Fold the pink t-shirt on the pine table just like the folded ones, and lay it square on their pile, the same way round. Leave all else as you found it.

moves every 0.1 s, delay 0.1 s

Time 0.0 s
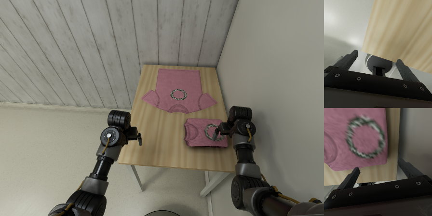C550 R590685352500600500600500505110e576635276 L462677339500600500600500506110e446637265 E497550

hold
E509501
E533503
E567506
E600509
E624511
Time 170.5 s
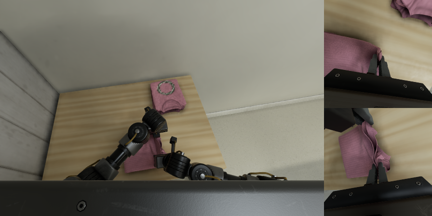C558 R503686300470588536595525518006e594636257 L497686330501598517598495519007e447637262 E500558

R493483499501500503500e500499504 L493483499504499493500
R493485499501500503500e499499505 L494484500504499493500
R495490499 L496490499
hold
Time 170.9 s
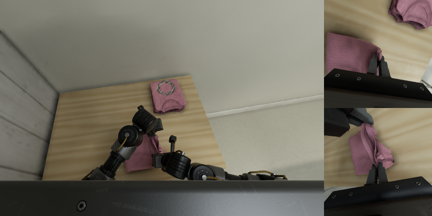C558 R500679299466586538594529519006e594635259 L494680330511597523597485519007e446639254 E500558

hold
L500500501
hold
hold
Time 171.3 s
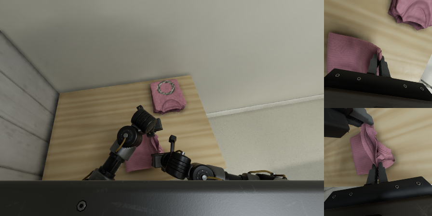C558 R500679299466586538594529519006e594635259 L494679330511597523597485519007e446639253 E500558

hold
R500501500 L501501500
R503506501499500502500 L503506500499501502500
R506511501499500503500 L506512501498501504500
R509515501498500503500 L507516501497500506500
R510516502498500504500 L508517501496500507500
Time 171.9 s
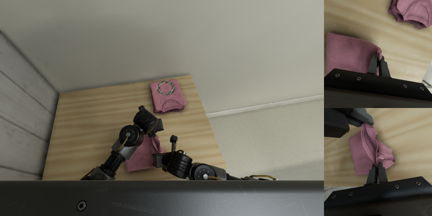C558 R501681299465586537593531519006e594636254 L495681330509597522597487519007e446639255 E500558

R509517501497499504500 L508517501496500508500
R508516500497499504500 L507516501496500508500
R506514501498499506500 L506515500496500507500
R505513500498500507500 L505513500497500506500
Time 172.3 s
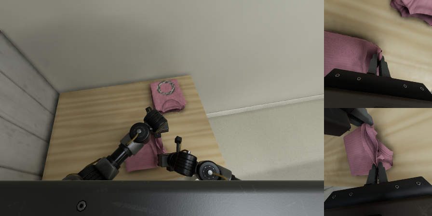C558 R504687300460585534592536518006e596636248 L498688331499598517598498519007e447637264 E500558

R505510500497500507500 L504510500498500505500
R504508499497499507500 L503508500498500504500
L502505499
R500502500
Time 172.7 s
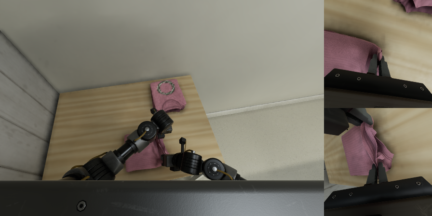C558 R507692300451582530587546517006e600635246 L500693331489599513598508519007e450635269 E500558

hold
hold
hold
hold
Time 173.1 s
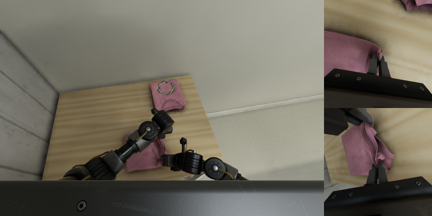C558 R507693300450581530587547517006e600635246 L500694330489599512598508519007e451635269 E500558

hold
hold
hold
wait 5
R504500501500500499540
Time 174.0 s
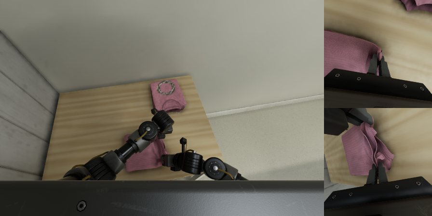C558 R507693300450581530587547517006e600635246 L500694330489599512598508519007e451635269 E500558

R508500502500500498540
R511500503500500498540
R511500502500500498540
R510500502499500498534
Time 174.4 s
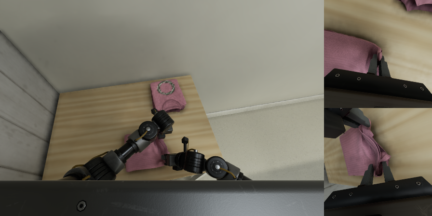C558 R510693301452583530588545517033e602635247 L500694330489599512598508519007e451635269 E500558

R509500503499500497500
R506503503
R503506502
R501508501
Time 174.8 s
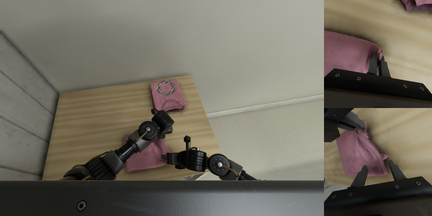C558 R513694302455584529589542517060e603634248 L500694330489599512598508519007e451635269 E500558

R501507501
R501507501
R501507501
R500505501
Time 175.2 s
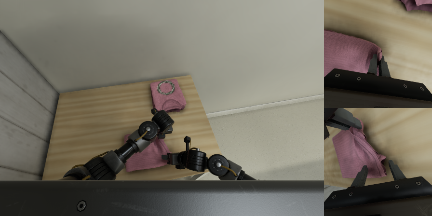C558 R514697303455584529589542517060e603634248 L500694330489599512598508519007e451635269 E500558

hold
hold
hold
R500500500500499501500 L498497500500500499500
R500499500499499502500 L497493500501500498500
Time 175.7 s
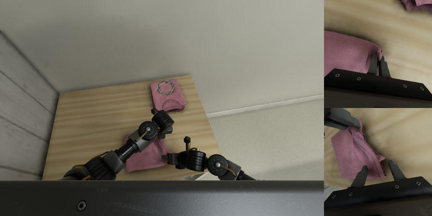C558 R513698303454584529589542517060e602634248 L500694330489599512598508519007e451635269 E500558

R500499501498499502500 L496492499502500497500
R500499501498499502500 L497492499502500497500
R500500501498499502500 L496492499501500497500
R500500500498500502500 L497492500501500498500
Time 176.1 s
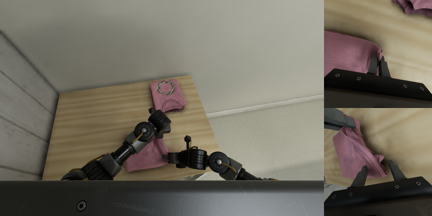C558 R514698303452583526587545518060e603634249 L499690330494599514598504519007e449636267 E500558

R498500500
R495500499
R493500499
R492500499 L500499500500500499500
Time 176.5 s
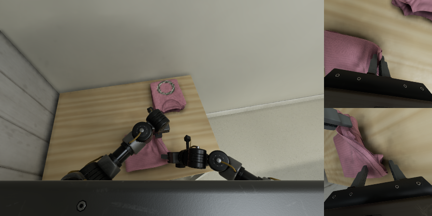C558 R512698303450583525587547517060e602634249 L498689330495599515598502519007e448636265 E500558

R492500499
R493500499
R493500499 L500500500
R493500499
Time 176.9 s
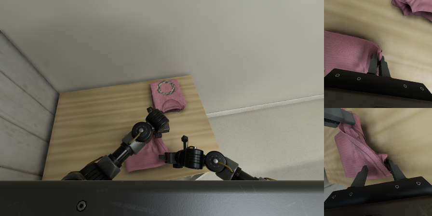C558 R509698303450583525587547517060e600635249 L498689330496599515598501519007e448636265 E500558

R493499499
R494499500e498500504
hold
hold
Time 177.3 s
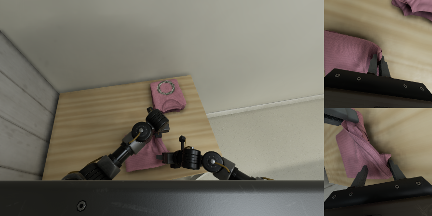C558 R507697302450583526587547517060e598636250 L498689330496599515598501519007e448636265 E500558

R500500500
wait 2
R501501500500499500472
R503503500
R504504501500500500500
